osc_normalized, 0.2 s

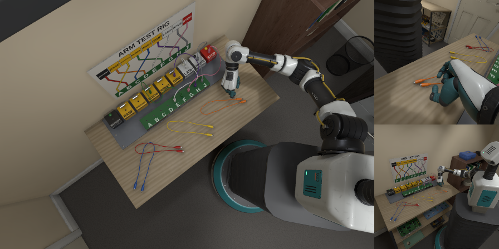R 313 -402 72, -42 10 -90, 23 97 0, 11, tips 17 28 106, 17 66 108, 7 43 74, -10 40 66, -21 39 59. Base. Camera 506 15 1096, 2 -19 -98, -98 -18 1

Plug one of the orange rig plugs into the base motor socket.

[-0.004, -0.003, 0.000, 0.000, 0.000, 0.000, 0.76, 0.000, 0.000, 0.000, 0.000, 0.000, 0.000, 0.000, 0.000, 0.000, 0.000, 0.000, 0.000, 0.000, 0.000, 0.000, -0.149, -0.106, 0.097]
